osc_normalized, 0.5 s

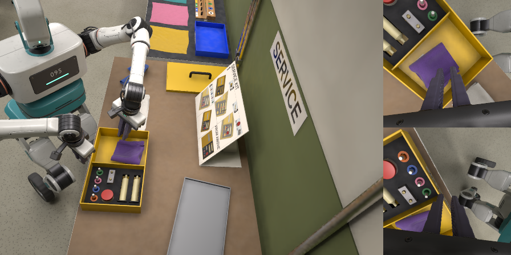R 448 -127 132, -17 12 -98, -98 -13 16, 16. L 470 54 132, -16 -11 -98, -98 -9 17, 14. Base. Camera 1080 -416 1131, -34 54 -77, 75 65 13

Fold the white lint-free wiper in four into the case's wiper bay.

[-0.107, 0.253, 0.008, -0.016, -0.084, 0.518, 0.60, -0.032, 0.188, 0.005, 0.076, -0.011, 0.517, 0.64, 0.000, 0.000, 0.000]
